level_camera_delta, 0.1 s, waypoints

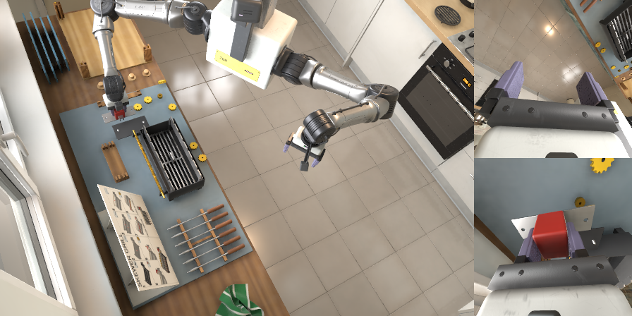R -306 1483 1003, 0 100 0, 89 0 46, 44. L 386 1063 608, 0 100 0, -89 0 46, 94. Base. Camera 2454, 14 87 47, 99 -16 0

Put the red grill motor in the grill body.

R540479484500499500490 L500500500 B500500500
